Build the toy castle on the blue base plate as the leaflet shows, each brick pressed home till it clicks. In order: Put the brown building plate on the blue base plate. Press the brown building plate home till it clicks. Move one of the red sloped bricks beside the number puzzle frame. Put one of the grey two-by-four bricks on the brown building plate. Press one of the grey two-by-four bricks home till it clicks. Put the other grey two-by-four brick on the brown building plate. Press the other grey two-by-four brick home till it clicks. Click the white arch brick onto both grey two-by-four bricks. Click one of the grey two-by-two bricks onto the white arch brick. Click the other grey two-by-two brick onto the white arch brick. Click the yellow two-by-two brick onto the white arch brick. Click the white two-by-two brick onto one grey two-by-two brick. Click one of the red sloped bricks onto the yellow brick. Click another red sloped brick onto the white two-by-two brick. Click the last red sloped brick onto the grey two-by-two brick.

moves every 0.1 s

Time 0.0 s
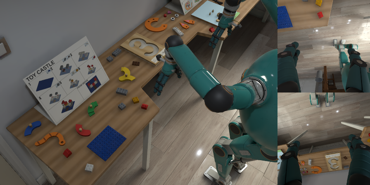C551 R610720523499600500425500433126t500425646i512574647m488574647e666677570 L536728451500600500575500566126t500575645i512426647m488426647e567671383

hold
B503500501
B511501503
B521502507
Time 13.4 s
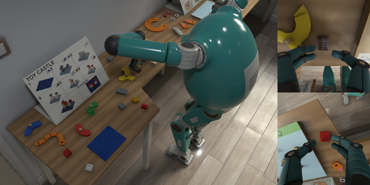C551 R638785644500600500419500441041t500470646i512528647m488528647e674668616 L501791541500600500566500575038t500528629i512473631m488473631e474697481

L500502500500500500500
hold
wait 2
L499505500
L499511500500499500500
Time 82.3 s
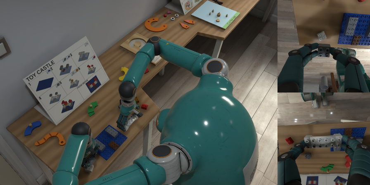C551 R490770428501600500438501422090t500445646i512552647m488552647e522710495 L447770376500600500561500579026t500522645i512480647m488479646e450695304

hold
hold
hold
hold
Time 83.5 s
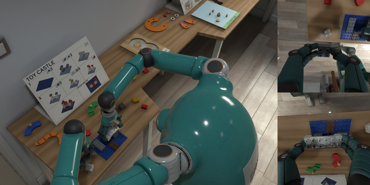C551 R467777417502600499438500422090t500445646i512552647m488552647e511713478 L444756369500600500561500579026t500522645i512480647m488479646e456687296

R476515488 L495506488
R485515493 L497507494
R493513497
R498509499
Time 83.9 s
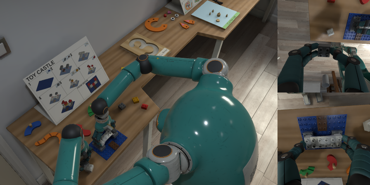C551 R461783414501600499438500422090t500445646i512552647m488552647e509717471 L443758366500600500561500579026t500522645i512480647m488479646e457687294

R500505500
hold
hold
hold
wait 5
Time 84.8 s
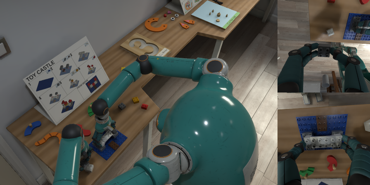C551 R461784414501600499438500422090t500445646i512552647m488552647e509718471 L443758366500600500561500579026t500522645i512480647m488479646e457687294

R501503500499501500500t500525499i500480500m500480500
R503506500499501499500t500527498i500479499m500479500
R503505501t500528498i500478499m500478499
R501503501
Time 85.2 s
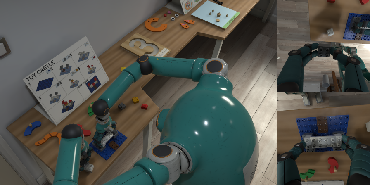C551 R462785414502600498437500422089t500445646i512552647m488552647e509719471 L443758366500600500561500579026t500522645i512480647m488479646e457687294

R500502500
R500503500
R500505500
R500507500
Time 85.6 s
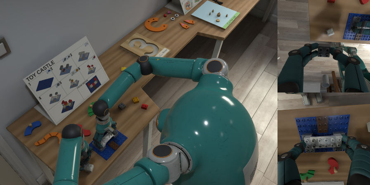C551 R462786414502600498437500422089t500445646i512552647m488552647e509719471 L443758366500600500561500579026t500522645i512480647m488479646e457687294

R500510500 L500501500
R500512500
hold
hold
hold
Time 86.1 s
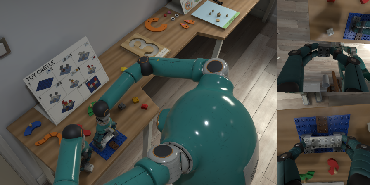C551 R462787414501600498437499422089t500445645i512551646m488551646e510720471 L443758366500600500561500579026t500522645i512480647m488479646e457687294

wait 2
R500505501
R500501501t500522500i500484500m500484500e499496500
R500500500t500507500i500494500m500495500
Rt500499500i500501500m500501500
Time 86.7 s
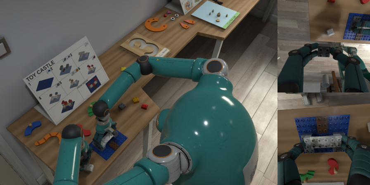C551 R462787414502600498437500422090t500444645i512551646m488552646e509719471 L443758366500600500561500579026t500522645i512480647m488479646e457687294

Rt500498500i500502500m500502500
Rt500497500i500503500m500503500
Rt500496500i500504500m500504500
Rt500494500i500507500m500507500
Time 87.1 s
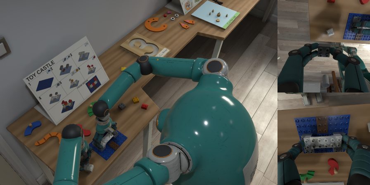C551 R462787414502600498437500422099t500440645i512556646m488556646e509719471 L443758366500600500561500579026t500522645i512480647m488479646e457687294

Rt500497500
hold
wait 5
R500499500t500501500
R500496500
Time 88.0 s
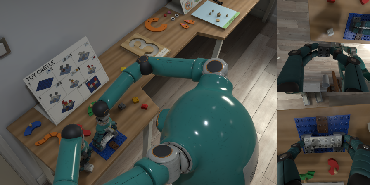C551 R462787414502600498437500422105t500438645i512560646m488560646e509719471 L443758366500600500561500579026t500522645i512480647m488479646e457687294

R500492501t500507500i500495500m500495500 L500500501
R500484501t500513500i500488500m500487500 L501502507
R501475501500501500500i500488500m500487500 L501505514
R504463505500504500500i500488500m500487500 L502510526
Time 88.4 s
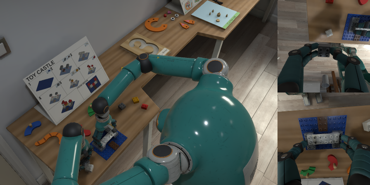C551 R462780414502600498437500423085t500449645i512551646m488551646e509715472 L443759369500600500561500579026t500522645i512480647m488479646e455688296

R509455511500506500500t500504500i500488500m500487500 L504514536
R517457522500507500500t500503500i500488500m500487500 L505516543500500501500e477515540
R525465531500508500500t500506500i500488500m500488500 L505517545
R530478538501508499500t500508500i500488500m500489500e524486540 L505517546
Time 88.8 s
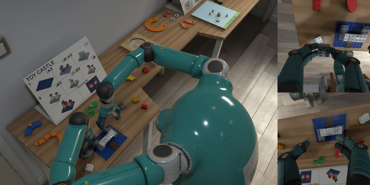C551 R469763423500600498429499429066t500454645i512538646m488536646e513707483 L445765386500600500561500579026t500522645i512480647m488479646e446695313

R533489542501509499500t500509500i500495500m500495500e530490542 L505518546
R536497543500509499500t500512500i500495500m500495500 L504518543501501500500
R536500544500509500500t500508500i500499500m500500501 L504519538
R536500544501509500500i500494499m500494499 L503518528501500501500
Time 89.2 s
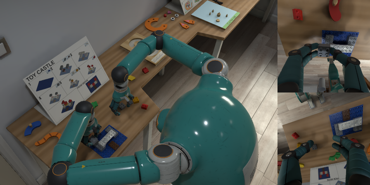C551 R484760441500600499421499439048t500466645i512531647m488530647e528704502 L447773405500600500562500579026t500522645i512480647m488479646e441703331

R536500543501509499500t500502500i500498500m500499500 L502518518
R535500542500509499500t500505499i500496499m500496499 L501515509
R535500543500509499500t500513497i500492498m500491498 L501511503
R535500544500509499500t500501500i500499500m500499500 L500506500
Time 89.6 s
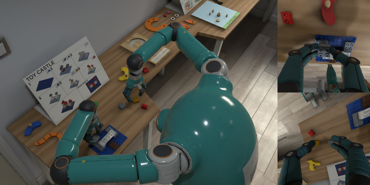C551 R499760460500600499413499451037t500472644i512526646m488526646e550703516 L447780410499600501561500579026t500522645i512480647m488479646e441707337

R534500543500508500500t500499501i500502501m500503501e557487519
R534502543501508500500e557485514
R533503540501507499500i500503501
R528507533500506499500
